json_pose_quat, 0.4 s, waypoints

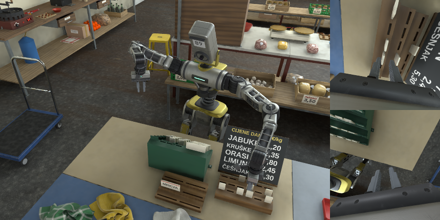R 371 -269 374, 1 0 -100, 69 -73 1, 24. L 481 518 127, 0 0 -100, -97 -25 0, 24. Base. Camera 1429 650 1235, -66 -46 -59, -57 82 0
{"right": {"position": [0.371, -0.269, 0.374], "rotation": [0.003, 0.929, 0.370, 0.003], "gripper": 0.024}, "left": {"position": [0.481, 0.518, 0.127], "rotation": [0.003, 0.789, -0.614, 0.000], "gripper": 0.024}, "base": [0.000, 0.000, 0.000]}

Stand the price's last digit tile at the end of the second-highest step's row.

{"left": {"position": [0.483, 0.529, 0.119], "rotation": [0.000, 0.789, -0.614, 0.001]}}
